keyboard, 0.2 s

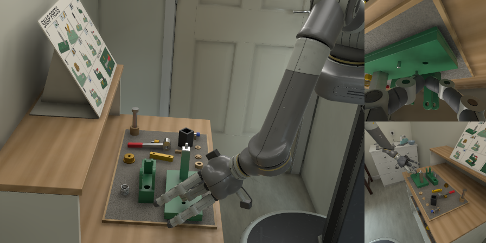R 70 709 970, -59 71 38, -54 0 -84, 0, tips 0 -13 175, 30 112 167, 0 9 178, -30 112 167. Camera 1546, 3 46 89, 100 -7 0

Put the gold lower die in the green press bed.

> r23 w1 z33 thumb 0 -12 1 index 0 7 -6 middle 0 12 1 ring 0 8 -6
